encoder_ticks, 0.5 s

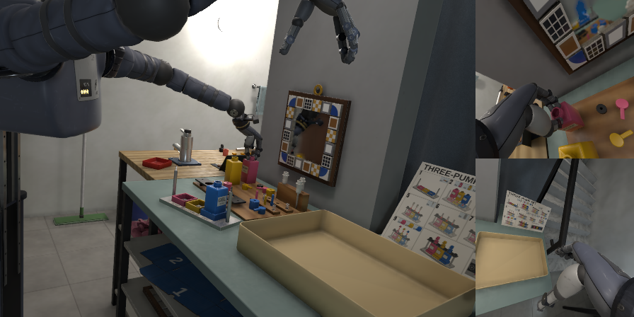R joints 104 30 -64 82 -112 100 -134, 611 -151 507, 0 0 -100, 100 0 0, 96, tips 15 -12 123, 21 106 124, 4 106 125, -13 107 122, -28 104 102. L joints 71 75 -90 70 61 -44 53, 549 643 120, 0 0 -100, -75 -66 0, 18, tips 15 -31 124, 24 -64 125, 6 -64 125, -10 -40 63, -21 -39 57. Torso joints 799. Base. Camera 488 -904 456, 0 98 -22, 99 2 12
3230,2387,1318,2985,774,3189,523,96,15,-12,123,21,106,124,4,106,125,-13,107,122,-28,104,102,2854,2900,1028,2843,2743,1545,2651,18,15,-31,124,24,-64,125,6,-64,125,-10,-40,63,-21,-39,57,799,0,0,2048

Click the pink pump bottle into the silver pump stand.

3230,2387,1318,2985,774,3189,523,96,15,-12,123,21,106,124,4,106,125,-13,107,122,-28,104,102,2912,2947,1082,2876,2838,1494,2448,2,17,-48,118,22,-55,122,6,-56,122,-10,-41,58,-21,-40,53,799,0,0,2048
